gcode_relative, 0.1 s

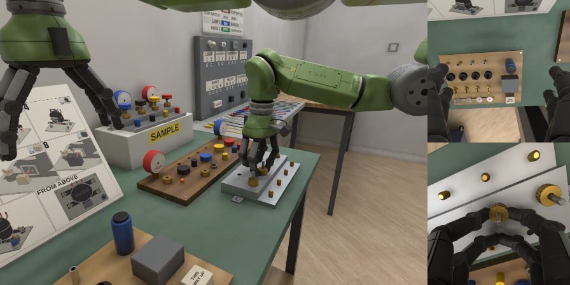R 413 -82 26, 0 1 -100, 26 96 0, 17, tips 19 -16 145, 18 17 146, -18 4 140, -18 -4 140. L 529 323 213, 0 0 -100, 0 -100 0, 126, tips 18 74 147, 18 -74 147, -18 -74 147, -18 74 147. Base. Camera 156 473 323, 55 -76 -35, -81 -59 0

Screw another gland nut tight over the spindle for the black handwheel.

T1 G91 G1 X-2.1 Y-3.1 Z0.0 A0.0 B0.0 C-12.2 S2.2
